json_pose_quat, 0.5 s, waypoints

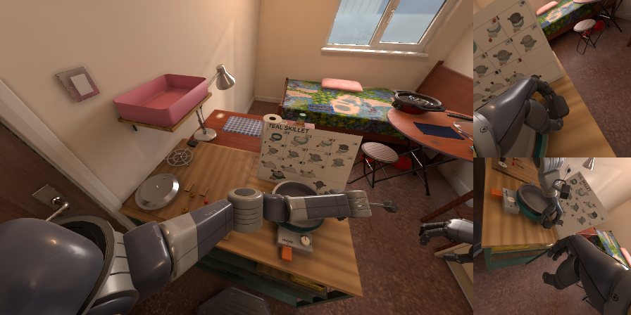R 415 -477 180, 0 0 -100, 65 76 0, 34, tips 15 22 124, 24 71 125, 6 71 125, -10 40 66, -21 39 60. L 528 -277 82, -3 -23 -97, -100 -3 4, 47, tips 15 -13 124, 24 -75 125, 6 -75 125, -10 -43 56, -22 -41 51. Base. Camera 112 21 676, 69 21 -69, 30 -96 0
{"right": {"position": [0.415, -0.477, 0.180], "rotation": [0.001, 0.344, 0.939, 0.000], "gripper": 0.034, "thumb": [0.015, 0.022, 0.124], "index": [0.024, 0.071, 0.125], "middle": [0.006, 0.071, 0.125], "ring": [-0.010, 0.040, 0.066], "little": [-0.021, 0.039, 0.060]}, "left": {"position": [0.528, -0.277, 0.082], "rotation": [0.093, 0.714, -0.690, 0.069], "gripper": 0.047, "thumb": [0.015, -0.013, 0.124], "index": [0.024, -0.075, 0.125], "middle": [0.006, -0.075, 0.125], "ring": [-0.010, -0.043, 0.056], "little": [-0.022, -0.041, 0.051]}, "base": [0.000, 0.000, 0.000]}

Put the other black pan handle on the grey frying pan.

{"left": {"position": [0.521, -0.218, 0.130], "rotation": [0.095, 0.712, -0.691, 0.074], "gripper": 0.075, "thumb": [0.015, -0.001, 0.125], "index": [0.024, -0.092, 0.125], "middle": [0.006, -0.092, 0.125], "ring": [-0.010, -0.041, 0.063], "little": [-0.022, -0.040, 0.057]}, "base": [0.000, 0.001, 0.000]}
